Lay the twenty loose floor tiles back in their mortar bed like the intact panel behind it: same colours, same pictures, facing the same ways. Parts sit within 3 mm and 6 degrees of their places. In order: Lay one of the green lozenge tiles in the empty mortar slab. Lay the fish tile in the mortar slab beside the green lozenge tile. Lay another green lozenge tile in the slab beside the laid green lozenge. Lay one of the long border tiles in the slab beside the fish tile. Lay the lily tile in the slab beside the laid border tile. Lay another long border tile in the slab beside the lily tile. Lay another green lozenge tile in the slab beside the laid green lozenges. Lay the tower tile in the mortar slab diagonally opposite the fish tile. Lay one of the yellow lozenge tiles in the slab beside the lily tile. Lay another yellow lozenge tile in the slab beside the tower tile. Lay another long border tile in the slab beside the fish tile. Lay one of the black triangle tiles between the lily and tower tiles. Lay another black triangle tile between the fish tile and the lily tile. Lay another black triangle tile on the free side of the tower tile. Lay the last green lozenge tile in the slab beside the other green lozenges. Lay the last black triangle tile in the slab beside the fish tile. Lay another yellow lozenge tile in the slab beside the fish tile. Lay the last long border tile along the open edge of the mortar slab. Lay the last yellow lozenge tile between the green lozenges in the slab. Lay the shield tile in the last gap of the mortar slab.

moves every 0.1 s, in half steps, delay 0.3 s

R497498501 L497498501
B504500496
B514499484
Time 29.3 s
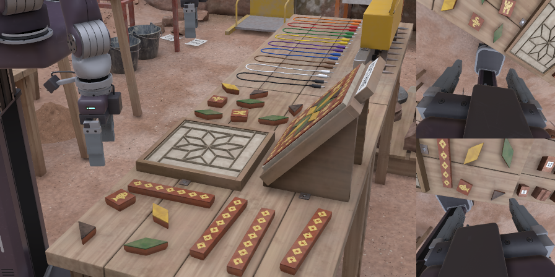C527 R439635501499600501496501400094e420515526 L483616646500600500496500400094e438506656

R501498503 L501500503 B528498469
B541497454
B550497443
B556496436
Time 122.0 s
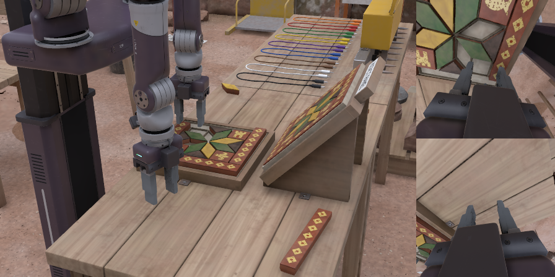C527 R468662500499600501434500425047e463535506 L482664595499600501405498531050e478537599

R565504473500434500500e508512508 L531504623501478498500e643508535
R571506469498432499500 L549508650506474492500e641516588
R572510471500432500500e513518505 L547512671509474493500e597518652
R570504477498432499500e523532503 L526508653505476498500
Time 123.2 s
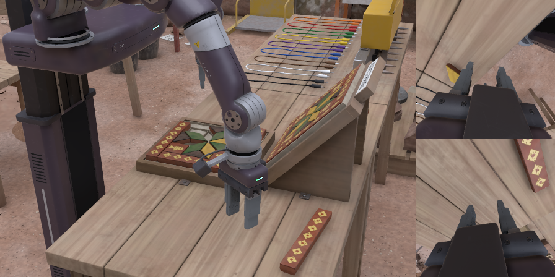C527 R510666483498600501564502423047e475554509 L497668672501600499401500485050e500541672

R520500489499478497500 L501498544502492501500
R509500493501490498500 L501498520
hold
R498500499500500500500
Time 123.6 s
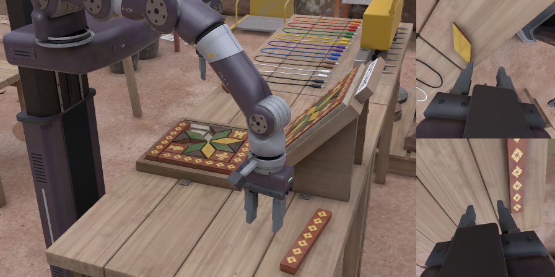C527 R519666479499600500585501448047e477564510 L497668691500600500403500474050e493541686

L500498500
hold
hold
hold
hold
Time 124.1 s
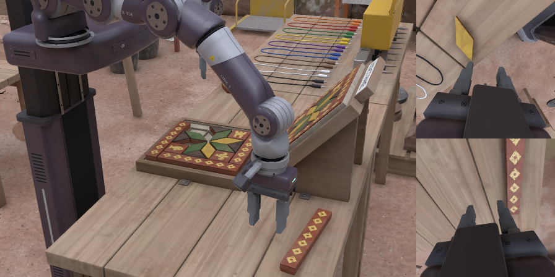C527 R520667478499600501587501451047e478566510 L497668692500600500404500474050e492541688

R496498498 L498498499
hold
hold
L498498499
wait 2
B506500501
B519499502
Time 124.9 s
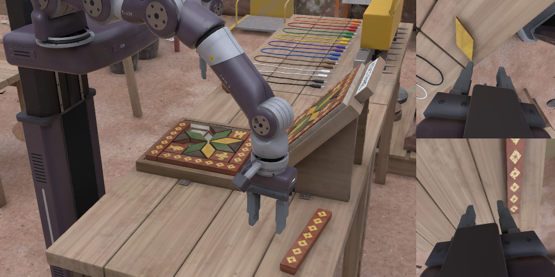C527 R520667478499600501587501450047e477566510 L497668692500600500404500474050e492541688

B532498503
B539498504
B536499504
B523499502
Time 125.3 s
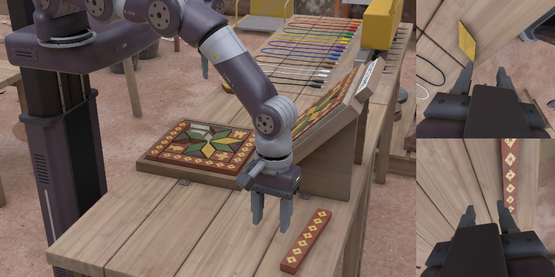C527 R524665477499600500587501451047e480566509 L500668691501600500404501473050e495541686

hold
hold
hold
hold
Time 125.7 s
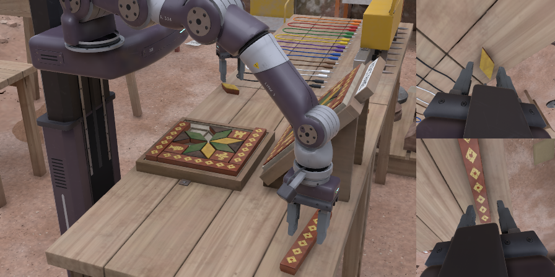C527 R539668471498600501587502452047e494566504 L513668685499600501404500473050e506541681

hold
hold
hold
hold
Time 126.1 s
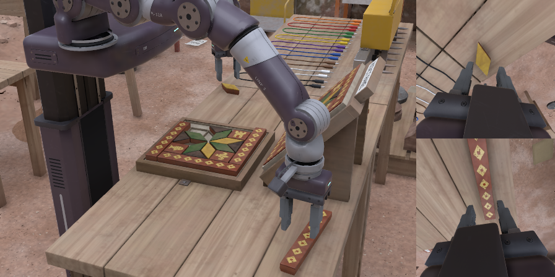C527 R536666472499600500587501451047e493565504 L510668686501600500404501472050e506541681

hold
hold
L500510500
L503520499
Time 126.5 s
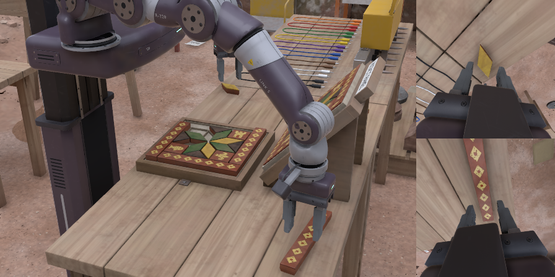C527 R537666472499600501587501451047e494566504 L511668686500600500404500473050e506541681

L502524501500498500500e512526507
L500524500e513524510
L498520499e511522509
L498516499501500498500
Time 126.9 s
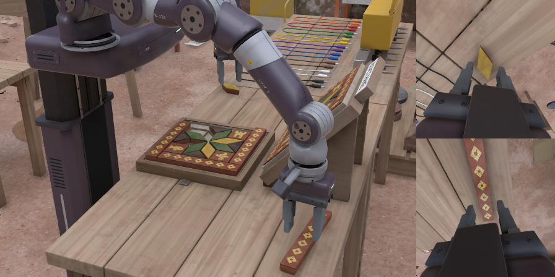C527 R537667472499600501587501451047e494566504 L511671686500600500404500473050e507543682

L499508502
L499502502501500498460
L498498499500500500460
L498498499500500500460
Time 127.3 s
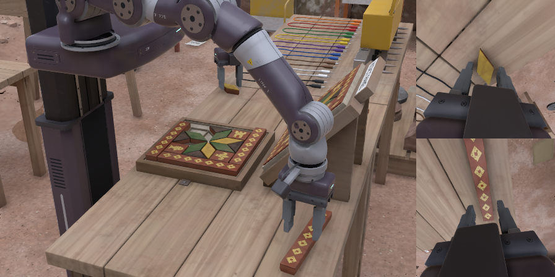C527 R537666472499600500587501451047e494566504 L511675686501600500404500472050e509548683

L498498499500500500490
L498496499500500500490
L498486499500500500490
L499472497
